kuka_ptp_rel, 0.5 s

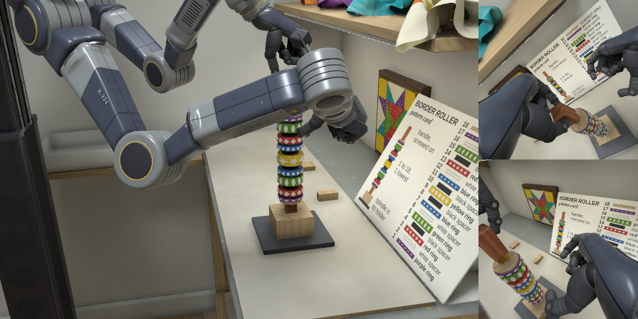R joints 45 49 -23 65 75 -99 -11, 538 -281 270, -24 67 -70, 94 34 0, 38, tips 15 10 114, 15 83 115, 6 43 74, -10 40 66, -22 39 59. L joints -48 67 -7 63 -22 -104 41, 499 -188 354, 0 0 -100, -100 0 0, 9, tips 15 -30 124, 15 -65 125, 7 -44 71, -10 -40 63, -21 -39 57. Torso joints 648. Base. Camera 290 -1111 544, 10 93 -35, 99 -13 -5

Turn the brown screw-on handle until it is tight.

R: PTP_REL {A1 0.01, A2 0.04, A3 0.01, A4 -0.15, A5 0.02, A6 0.00, A7 -0.10}
L: PTP_REL {A1 8.87, A2 -3.11, A3 5.09, A4 6.19, A5 30.50, A6 7.66, A7 -47.51}
L: GRIP(0.0)
L: SET_index({index_x 0.7, index_y 1.3, index_z -0.1})
L: SET_middle({middle_x 0.1, middle_y -0.1, middle_z -4.8})
L: SET_ring({ring_x 0.2, ring_y -0.9, ring_z -4.4})
L: SET_little({little_x -0.4, little_y 0.0, little_z -3.2})
